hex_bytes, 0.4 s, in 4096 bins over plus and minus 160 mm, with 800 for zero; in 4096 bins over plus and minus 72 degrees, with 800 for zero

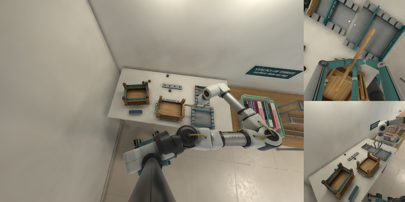R 393 980 357, 0 100 1, -15 1 -99, 1, tips 0 -9 199, 4 4 198, -4 4 199. Base. Camera 1135, -1 92 39, 100 1 0

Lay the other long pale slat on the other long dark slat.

3276D75AA80F7F2801EBE8008008007E68097F38188227F3800800800
